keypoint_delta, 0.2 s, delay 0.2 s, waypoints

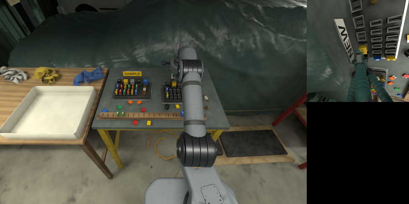R 151 665 798, 1 94 34, 50 29 -82, 2. Base. Head 0 49. Camera 756, 0 75 66, 100 0 0

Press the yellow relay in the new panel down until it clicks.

R500507500503502496498499503 B500499500 E504500
